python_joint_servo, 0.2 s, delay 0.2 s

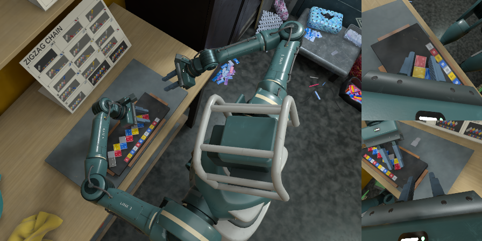R joints 114 83 -131 132 73 -28 -170, 418 -219 123, 53 52 -67, 71 -71 1, 35. L joints 72 10 -86 66 -61 77 -87, 422 -78 53, -50 -50 -71, -70 71 -1, 35. Torso joints 356. Base. Camera 92 279 1229, 16 -34 -93, -83 -56 6
right.servo_j([1.997, 1.447, -2.291, 2.307, 1.270, -0.484, -2.975])
right.gripper.move(0.035)
left.servo_j([1.262, 0.175, -1.503, 1.150, -1.062, 1.351, -1.521])
left.gripper.move(0.035)
torso.move(0.356)
base.move(0.000, 0.000, 0.000)

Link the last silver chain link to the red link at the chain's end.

right.servo_j([1.975, 1.412, -2.282, 2.308, 1.167, -0.478, -2.844])
left.servo_j([1.268, 0.178, -1.500, 1.156, -1.059, 1.354, -1.514])
